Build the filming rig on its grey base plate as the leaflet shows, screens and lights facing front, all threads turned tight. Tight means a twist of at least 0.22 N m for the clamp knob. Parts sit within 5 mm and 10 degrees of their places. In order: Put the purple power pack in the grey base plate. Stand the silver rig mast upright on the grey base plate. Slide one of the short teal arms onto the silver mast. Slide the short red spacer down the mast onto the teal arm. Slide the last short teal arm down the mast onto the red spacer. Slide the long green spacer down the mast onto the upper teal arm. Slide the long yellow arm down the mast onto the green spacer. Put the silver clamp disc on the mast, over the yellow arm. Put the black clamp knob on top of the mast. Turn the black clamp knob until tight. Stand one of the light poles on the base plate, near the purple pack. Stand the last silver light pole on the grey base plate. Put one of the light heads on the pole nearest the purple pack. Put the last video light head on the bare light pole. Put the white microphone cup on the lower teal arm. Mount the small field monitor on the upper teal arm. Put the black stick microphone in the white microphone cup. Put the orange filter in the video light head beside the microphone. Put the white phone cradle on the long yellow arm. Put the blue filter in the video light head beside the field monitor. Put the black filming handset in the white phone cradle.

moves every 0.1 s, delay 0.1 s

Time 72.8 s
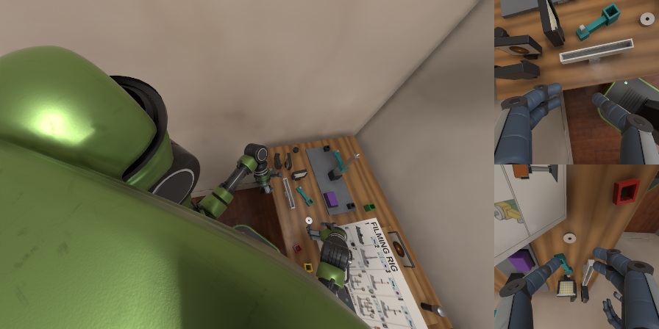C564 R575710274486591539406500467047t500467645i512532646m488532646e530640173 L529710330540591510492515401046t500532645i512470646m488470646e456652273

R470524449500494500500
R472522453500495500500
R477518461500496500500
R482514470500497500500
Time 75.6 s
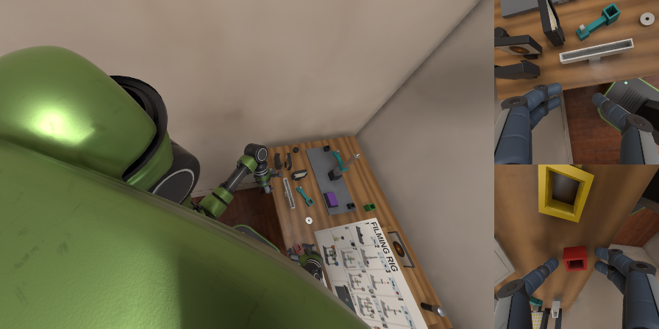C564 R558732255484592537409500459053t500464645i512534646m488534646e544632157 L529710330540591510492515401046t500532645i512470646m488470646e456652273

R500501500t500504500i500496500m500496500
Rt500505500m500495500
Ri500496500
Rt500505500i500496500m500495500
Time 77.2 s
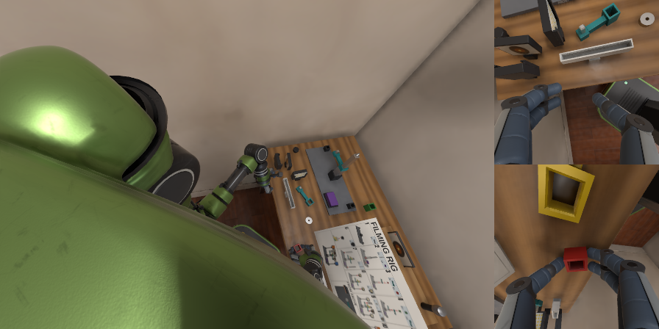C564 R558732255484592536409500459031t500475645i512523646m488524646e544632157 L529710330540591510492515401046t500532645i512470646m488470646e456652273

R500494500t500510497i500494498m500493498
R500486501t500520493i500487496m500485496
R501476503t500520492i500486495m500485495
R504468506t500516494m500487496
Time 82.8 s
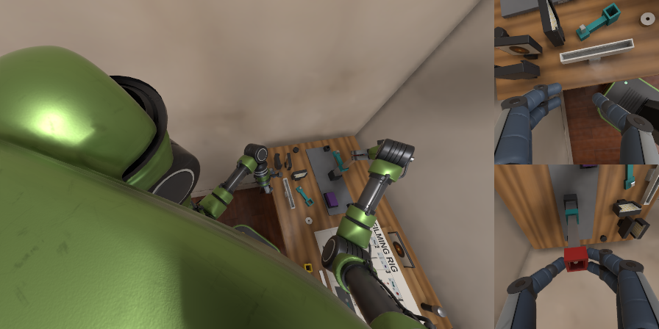C564 R619667345489589543402497482026t500478644i512521646m488521646e568644246 L529710330540591510492515401046t500532645i512470646m488470646e456652272

R500541499
R499551499
R499552499
R499547499t500517494i500484494m500485494
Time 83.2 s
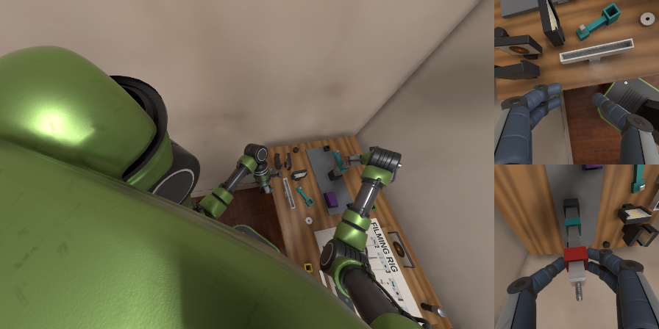C564 R619678345489590543402496482026t500478644i512521646m488521646e567645244 L529710330540591510492515401046t500532645i512470646m488470646e456652272

R500540499t500519493i500482493m500483493
R500528499t500522492i500480493m500481493
R500517498t500516495i500485495m500486495
Rt500515495i500486495
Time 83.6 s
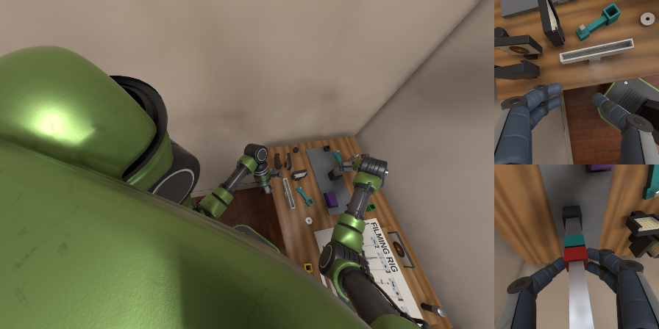C564 R619694345489589543402496482026t500478644i512521646m488521646e566646242 L529710330540591510492515401046t500532645i512470646m488470646e456652272

R499502499
Rt500517494i500485495
Rt500520493i500483494m500484494
Rt500522491i500481493m500482493
Rt500523491i500480493m500481493
Rt500512496i500490497m500490497
R499499499t500499500i500500501m500500501
Rt500498500i500502500m500502500
Rt500497500i500503500m500503500
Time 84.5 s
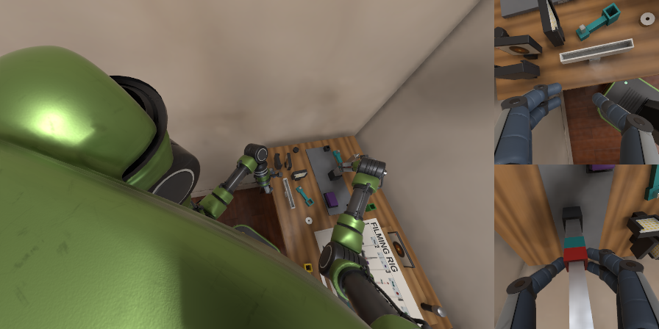C564 R619695345489589543402497482028t500476645i512522646m488522646e566646242 L529710330540591510492515401046t500532645i512470646m488470646e456652273

R500496497t500497500i500504499m500504499
R501489494t500492500i500509500m500508500
R501481490m500508500
R500475487500500501500m500506501
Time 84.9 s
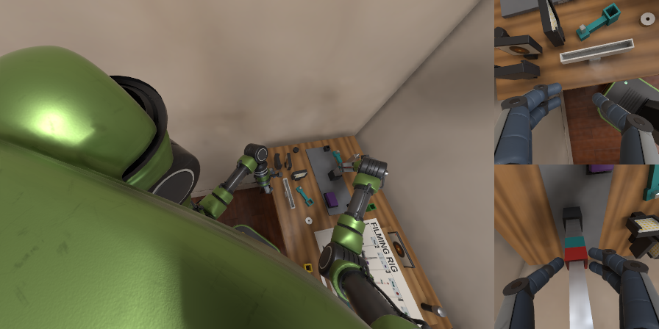C564 R619693344489589543402497482039t500471645i512527646m488527646e565646242 L529710330540591510492515401046t500532645i512470646m488470646e456652272

R499474485500502503500t500498501
R496477486500506505500t500499501
R492485487500510508500m500501500
R487493489501514511500
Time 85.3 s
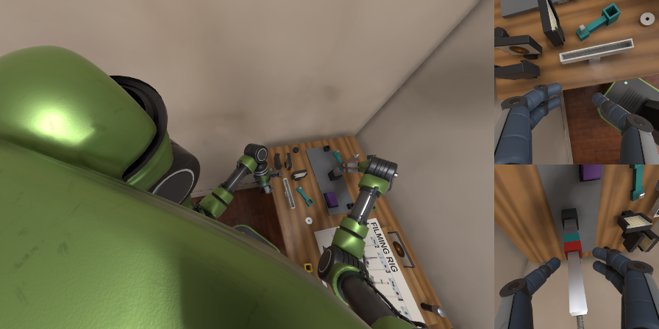C564 R619685340487589544401493486047t500467646i512531646m488532647e565647239 L529710330540591510492515401046t500532645i512470646m488470646e456652273

R484500490501516513500
R482503492501518513500
R482505492500520513500
R482505492500521513500
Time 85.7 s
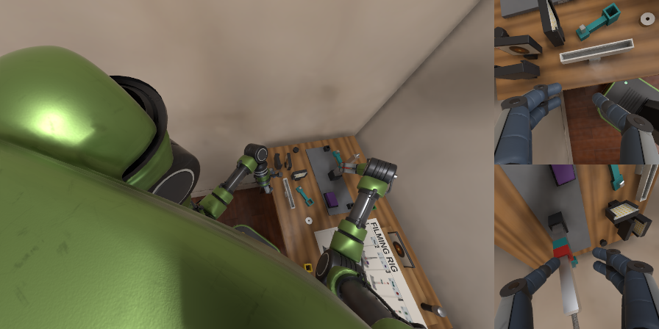C564 R614684337483586547402480502048t500467646i512531646m488532647e563648237 L529710330540591510492515401046t500532645i512470646m488470646e456652272

R483506492500521513500
R483507493500521512500
R485508493499521511500
R486510493499522510500
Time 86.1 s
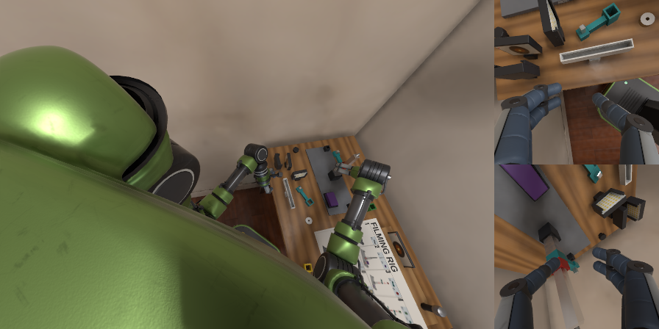C564 R608687335483583553411464529048t500467646i512531646m488532647e561649235 L529710330540591510492515401046t500532645i512470646m488470646e456652273

R488510493499522509500
R488511493499522509500
R488510494500523509500
R488510494500523509500
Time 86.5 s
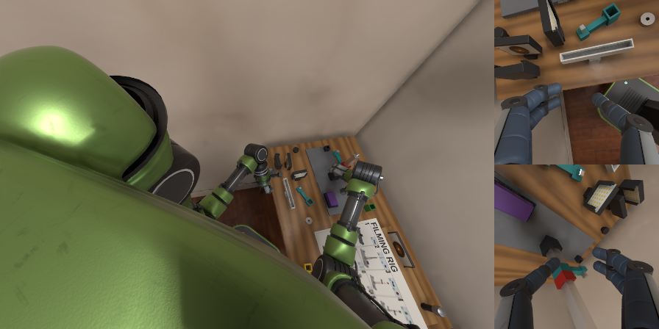C564 R604690333488583555424456549048t500467646i512531646m488532647e560649234 L529710330540591510492515401046t500532645i512470646m488470646e456652273

R488510494499523508500
R489510494499523508500
R489510494499523507500
R489510494499523507500
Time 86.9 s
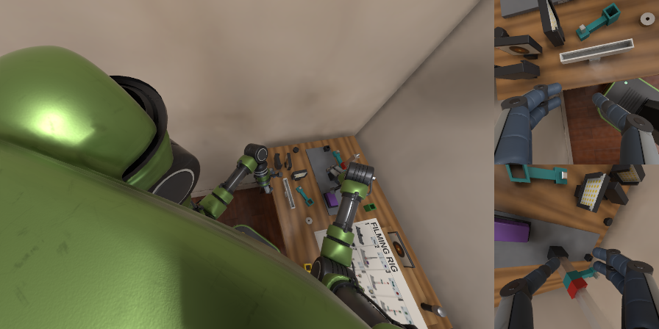C564 R600694331497582557448449569048t500467646i512531646m488532647e558650233 L529710330540591510492515401046t500532645i512470646m488470646e456652273

R488510494499523507500
R489510494499523507500
R489510494499523507500
R489510494498523507500
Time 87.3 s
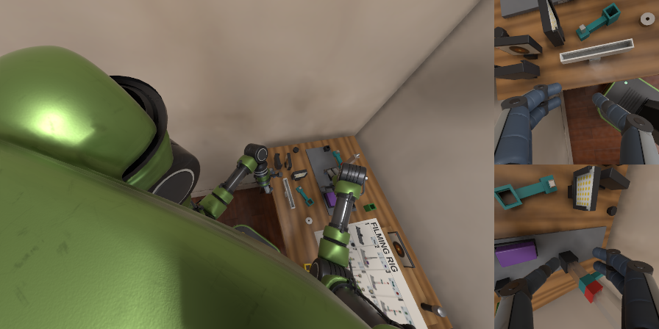C564 R597698329505582556470447580048t500467646i512531646m488532647e557650232 L529710330540591510492515401046t500532645i512470646m488470646e456652273

R489510494498523507500
R489509495498523508500
R489509495498523508500
R489509495497523508500
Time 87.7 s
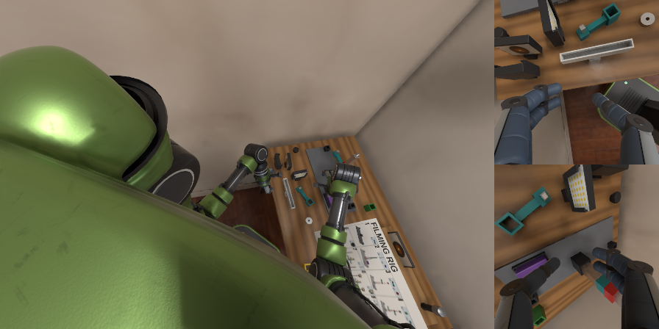C564 R593701327513584552498448585048t500467646i512531646m488532647e556650232 L529710330540591510492515401046t500532645i512470646m488470646e456652273

R489510494496523507500
R489510494496522507500
R489510495496522507500
R488510495496522508500
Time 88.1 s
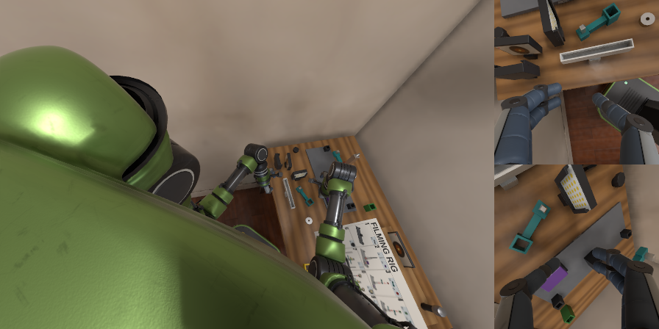C564 R589705326519588543529453583048t500467646i512531646m488532647e556650234 L529710330540591510492515401046t500532645i512470646m488470646e456652273

R487510495495522508500
R487511496494522508500
R486511497493522509500
R486511497493522509500
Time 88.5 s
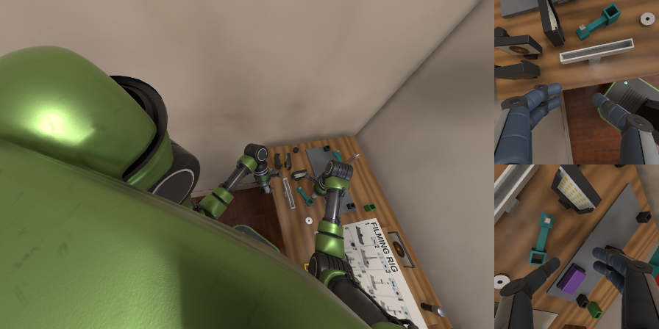C564 R585709324521592532555462574048t500467646i512531646m488532647e557649236 L529710330540591510492515401046t500532645i512470646m488470646e456652273

R485511496492521509500
R485511496491521509500
R485511496490520509500
R486511497490519508500
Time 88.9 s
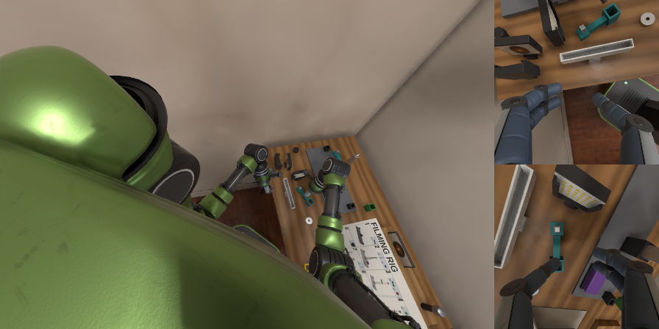C564 R580714323517597518576475561048t500467646i512531646m488532647e558648241 L529710330540591510492515401046t500532645i512470646m488470646e456652273

R487510498491516507500
R490508498493512506500
R493505498495508504500
R496503498497505503500
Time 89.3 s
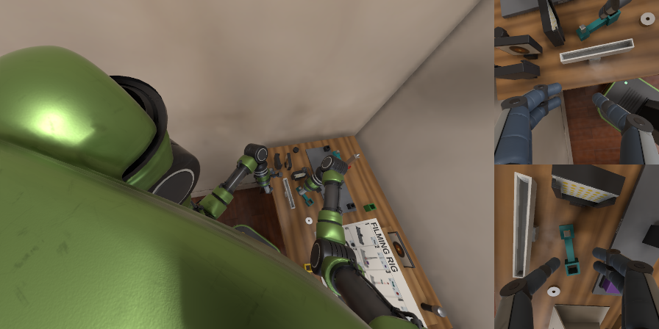C564 R576717322511599505587488548048t500467646i512531646m488532647e559646246 L529710330540591510492515401046t500532645i512470646m488470646e456652272

hold
hold
hold
R499499499500500500500
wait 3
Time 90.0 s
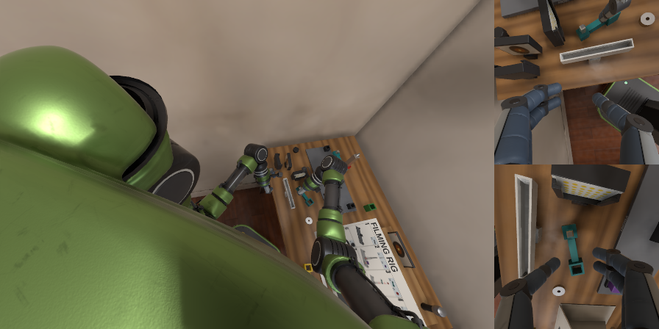C564 R575718322510600502589490545048t500467646i512531646m488532647e560645247 L529710330540591510492515401046t500532645i512470646m488470646e456652272

R500513498495498502500t500505500i500496500m500496500
R501526498491497503500m500495500
R501534497490496504500t500505500i500496500
R501532497492497503500t500506500i500496501m500495500
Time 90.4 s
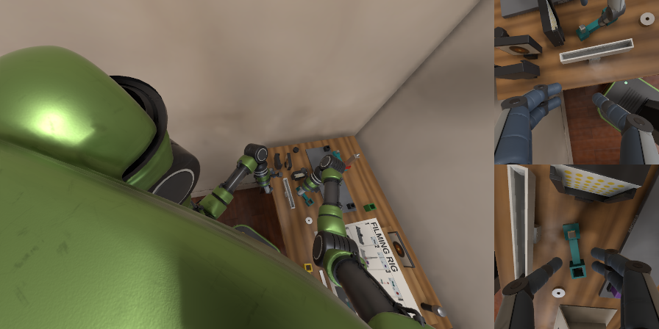C564 R575723322507600496588495547041t500471646i512529646m488529647e561644251 L529710330540591510492515401046t500532645i512470646m488470646e456652273

R501525496t500506500i500496501m500495500
R501517497t500506500i500496500m500495500
R500510497t500506500i500494500m500495500
R500506498t500506500i500494500m500495500
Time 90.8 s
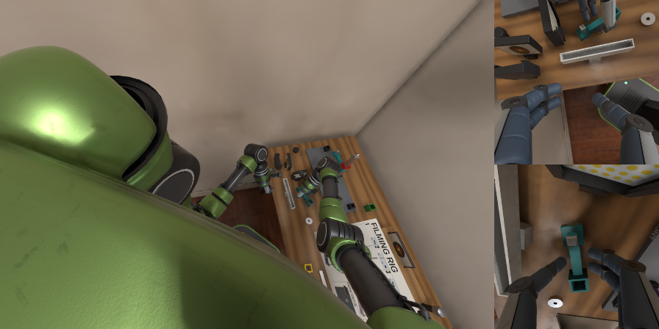C564 R575731320505599491587500549031t500476646i512525647m488524646e564639259 L529710330540591510492515401046t500532645i512470646m488470646e456652272

Rt500506500i500495500m500495500
Rt500506500i500494500m500495500
Rt500506500i500494500m500495500
Rt500506500m500495500
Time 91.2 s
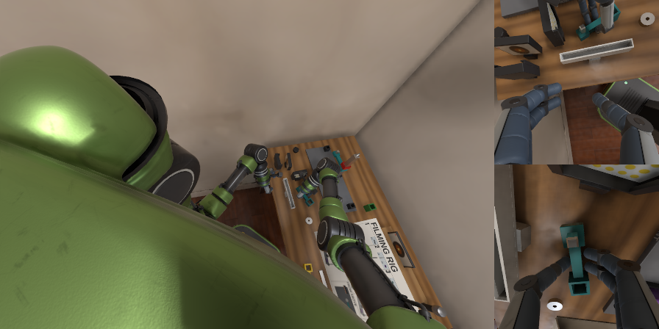C564 R575733320505599491587500549019t500483646i512519647m488519647e564638261 L529710330540591510492515401046t500532645i512470646m488470646e456652272

Rt500506500i500494500m500495500
Rt500505498i500496499m500497499
Rt500515493i500488495m500489496
Rt500523487i500481491m500482492
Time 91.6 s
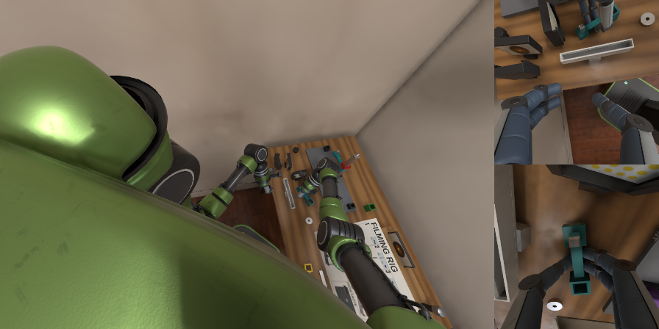C564 R575733320505599491587500549012t500487646i512516647m488516647e564638260 L529710330540591510492515401046t500532645i512470646m488470646e456652272

Rt500525485i500479490m500480491
Rt500525486i500478491m500479491
hold
R500498499t500524487i500478490
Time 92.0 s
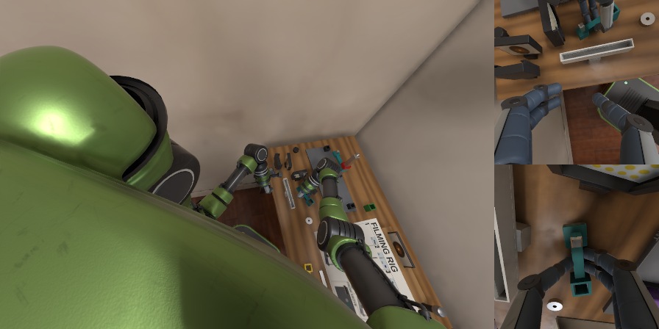C564 R575733320505599491587500549010t500489645i512515647m488516647e564638260 L529710330540591510492515401046t500532645i512470646m488470646e456652272

R500492499
R500484499500499500500
R500477500501498500500
R501472500503497499500
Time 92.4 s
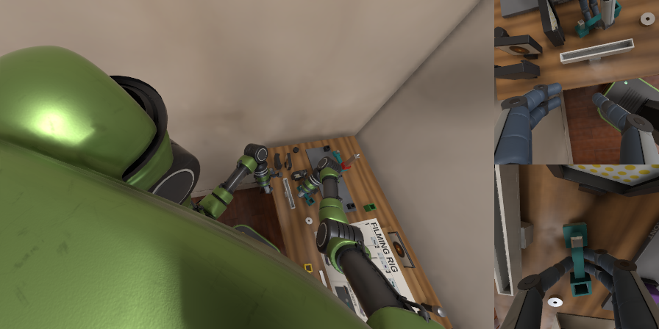C564 R575730320505599491587500550010t500489645i512515647m488516647e564639259 L529710330540591510492515401046t500532645i512470646m488470646e456652272

R503472502506494498500
R504474503508490498500
R506479506511486497500
R508483507512484496500
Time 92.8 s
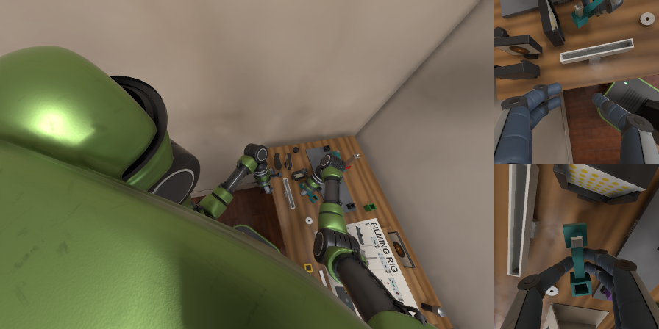C564 R576722321507600497583495555010t500489645i512515647m488516647e562643253 L529710330540591510492515401046t500532645i512470646m488470646e456652272

R509486508513482495500
R509486508513481495500
R509486508513480495500
R509485507512479494500
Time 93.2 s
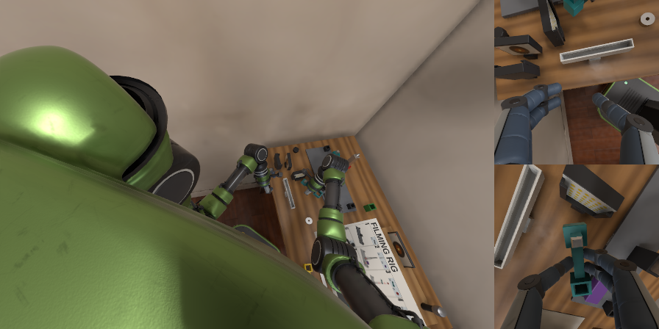C564 R580716325511598516568480571010t500489645i512515647m488516647e560645247 L529710330540591510492515401046t500532645i512470646m488470646e456652272

R509484506511479494500
R509482505510478494500t500523488m500478490
R509479504509478494500
R509477503508478493500
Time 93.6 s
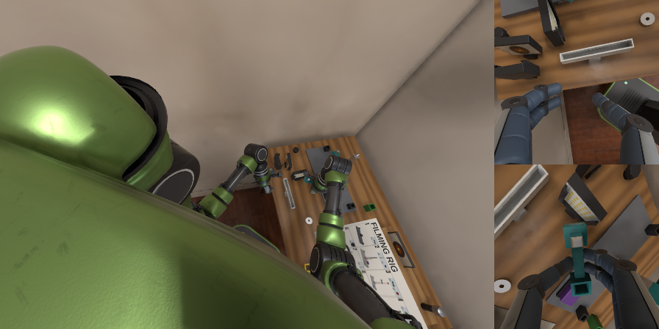C564 R583710328512594532546466582010t500489645i512515647m488516647e559647243 L529710330540591510492515401046t500532645i512470646m488470646e456652272

R509476502507478493500
R510476502506478493500
R510476502506478493500
R510476502505477493500
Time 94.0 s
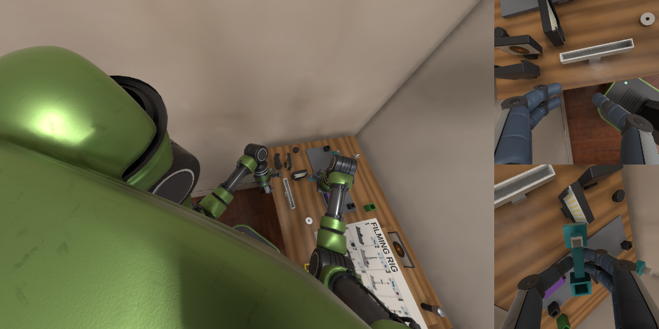C564 R586702329509590543520456588010t500489645i512515647m488516646e558648239 L529710330540591510492515401046t500532645i512470646m488470646e456652273

R509475502504477493500
R509475502503477493500
R509475502503477493500
R510475502502477493500
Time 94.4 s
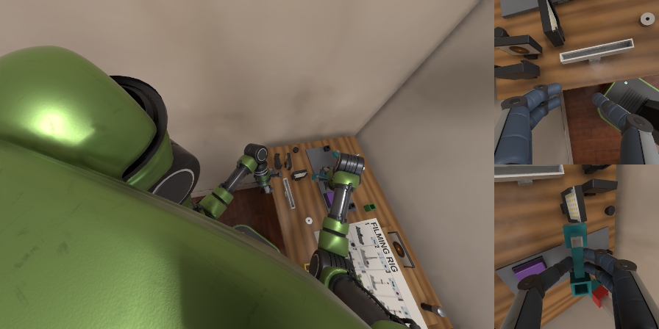C564 R589694331503587549492452587010t500489645i512515647m488516646e558648238 L529710330540591510492515401046t500532645i512470646m488470646e456652273

R510475502501477493500
R510475503501477493500
R510475503500477493500
R509475503500477493500
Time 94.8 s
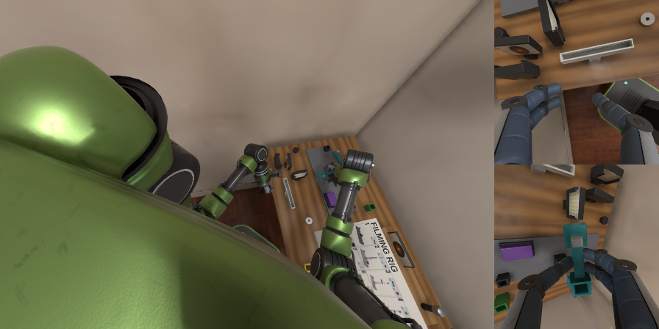C564 R593685332496587550464452580010t500489645i512515647m488516646e559648239 L529710330540591510492515401046t500532645i512470646m488470646e456652273

R510475503499477493500
R510475503499477493500
R510475503498477492500
R509474503498477492500
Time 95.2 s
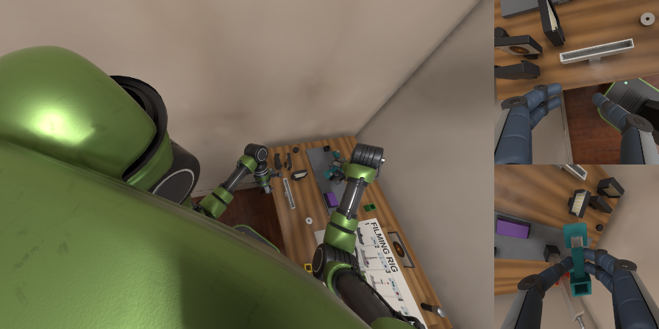C564 R596677333490588547440457567010t500489645i512515647m488516646e561647242 L529710330540591510492515401046t500532645i512470646m488470646e456652272

R509473503497477492500
R509474503497477492500
R510475503496478492500
R510476503496478491500
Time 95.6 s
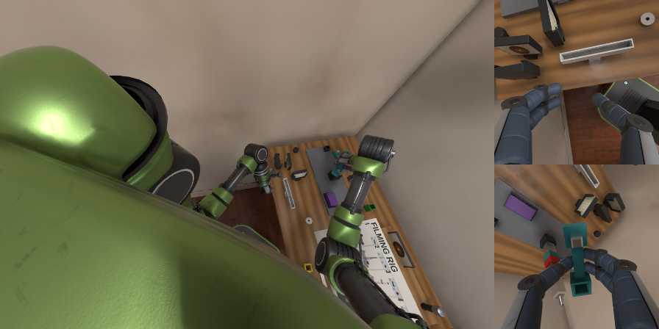C564 R600668334486590540420466549010t500489645i512515647m488516646e563645246 L529710330540591510492515401046t500532645i512470646m488470646e456652272

R510478503495478491500
R510481504495478491500t500522489i500477489
R510484504494478491500
R510485504494479491500
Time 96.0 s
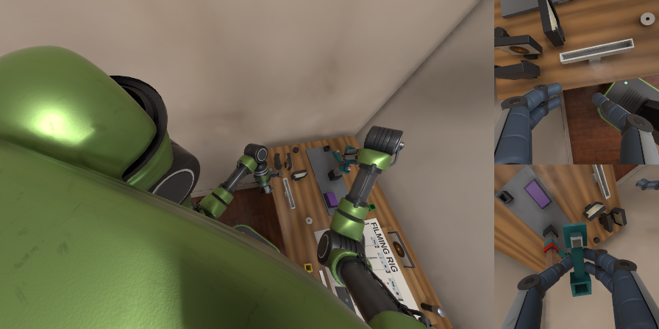C564 R603661335486594531407477527010t500489645i512515647m488516646e565643251 L529710330540591510492515401046t500532645i512470646m488470646e456652272

R509486503493479490500
R510486504493479490500
R511486504493480490500
R513486505493482490500
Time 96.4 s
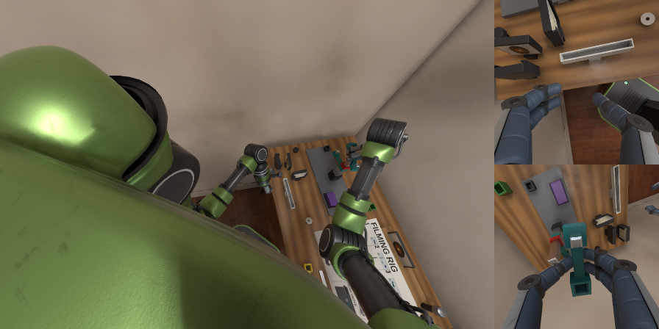C564 R607657337490597521401488507010t500489645i512515647m488515646e566641255 L529710330540591510492515401046t500532645i512470646m488470646e456652272

R514488505494485491500
R514492504495488493500
R511497503497492496500
R509502502
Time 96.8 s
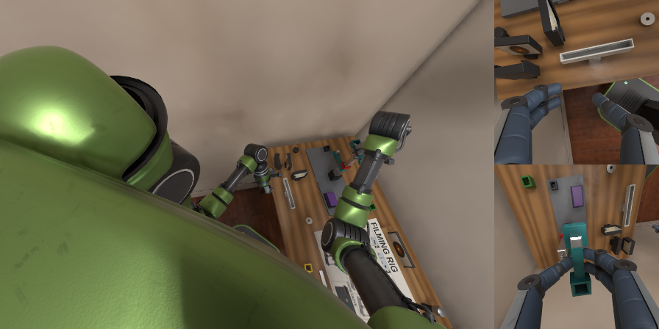C564 R612653338497599511401499487010t500489645i512515647m488515646e568639259 L529710330540591510492515401046t500532645i512470646m488470646e456652272

R505503501499498499500
hold
hold
hold
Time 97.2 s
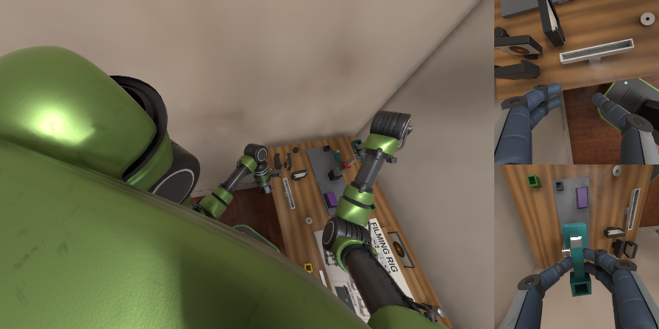C564 R614654339498600510401500484010t500489645i512515647m488515646e568638259 L529710330540591510492515401046t500532645i512470646m488470646e456652272

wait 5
R508507494500500502500m500477489
R515514490500500503500
R520519488500500504500
R519518489500500504500
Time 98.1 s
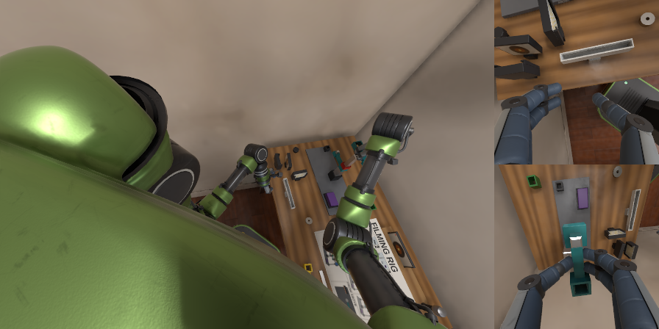C564 R616656338497599510401498484010t500488645i512515647m488515646e569638258 L529710330540591510492515401046t500532645i512470646m488470646e456652272

R514513491
R508509494
R504509496
R501512498500500500500
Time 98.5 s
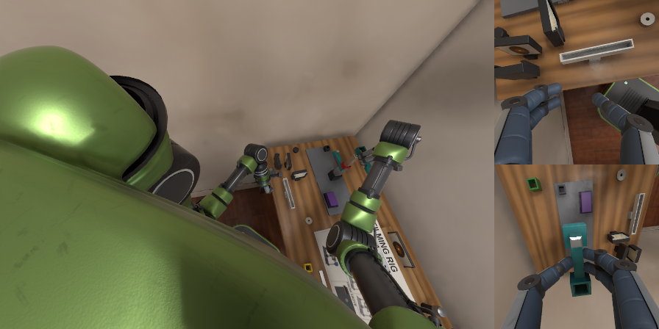C564 R621661335493599510401495484010t500488645i512515647m488515646e571639256 L528710330540591510492515401046t500532645i512470646m488470646e455652272

R500513499
R500513499
R500511499
R499513499
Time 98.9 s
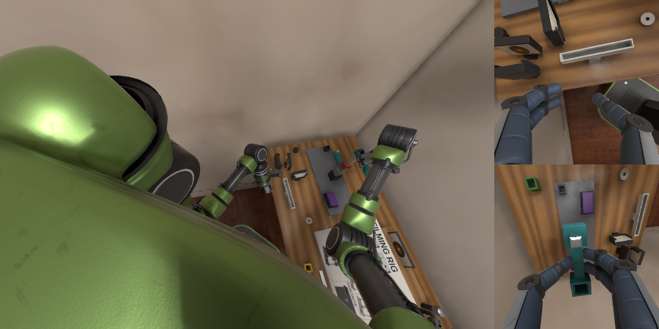C564 R622666335493599510401494484010t500488645i512515647m488515646e571640255 L529710330540591510492515401046t500532645i512470646m488470646e456652272

R499522499
R499533499
R499540499
R500541499
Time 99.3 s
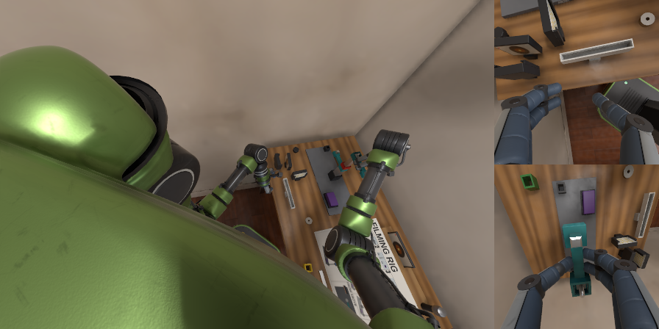C564 R622674335493599509401494484010t500488645i512515647m488515646e570641253 L529710330540591510492515401046t500532645i512470646m488470646e456652272

R500537498
R500531498
R499522499
R499514499
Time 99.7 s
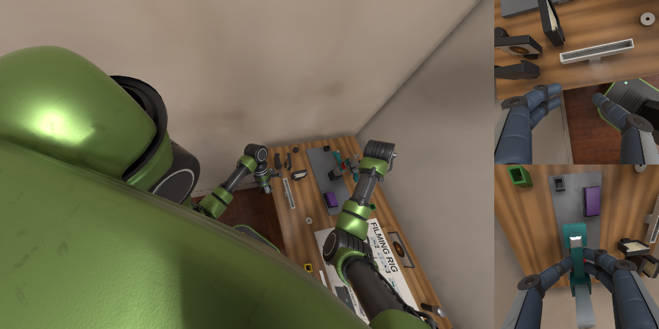C564 R622687335493599509401494484010t500488645i512515647m488515646e569642251 L529710330540591510492515401046t500532645i512470646m488470646e456652272

hold
hold
hold
Rt500517493i500482493m500483493
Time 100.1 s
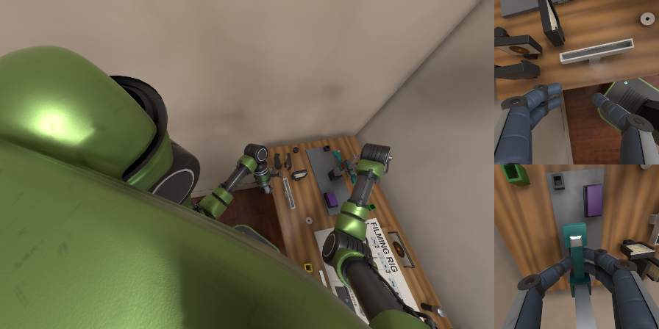C564 R622690335493599510401495484010t500488645i512515647m488515646e569643250 L529710330540591510492515401046t500532645i512470646m488470646e456652272

R500500499t500506498i500494498m500494498
Rt500499500i500501500m500501500
R500498499t500498500i500502500m500502500
R500492498t500497500i500503500m500503500
R500484497t500496500i500504500m500504500
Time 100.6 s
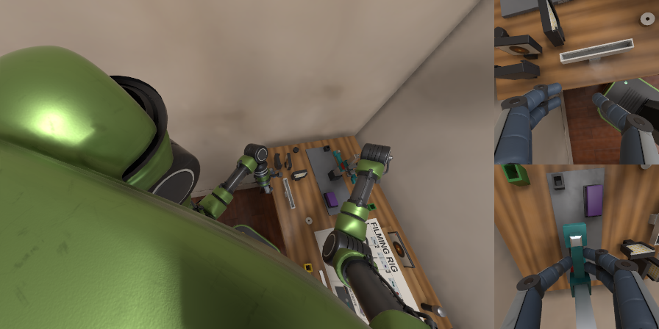C564 R622690335493599510401494484014t500486645i512517647m488517646e569643250 L529710330540591510492515401046t500532645i512470646m488470646e456652272

R500476495t500486500i500511500m500512500
R501472491500500501500t500479500i500518500m500519500
R504474481t500477500i500520500m500520500
R508481471499499501500m500513500
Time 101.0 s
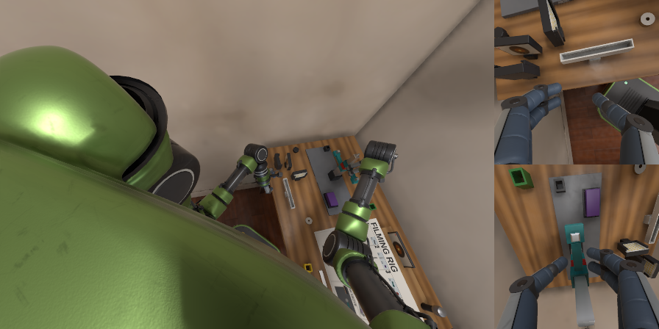C564 R622685334493599510401494484028t500478646i512523647m488524647e569643250 L529710330540591510492515401046t500532645i512470646m488470646e456652272

R512492459498499502500
R517503452497499502500i500503499
R524515451497499503500
R531525456497498503500
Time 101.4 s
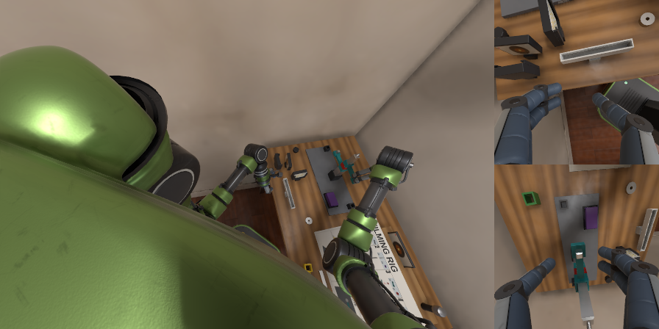C564 R626680321491599508402492483064t500459646i512540647m488540647e569645243 L529710330540591510492515401046t500532645i512470646m488470646e456652272

R537534465496498503500
R542541474496498503500
R545545481496498503500
R546547486496498503500
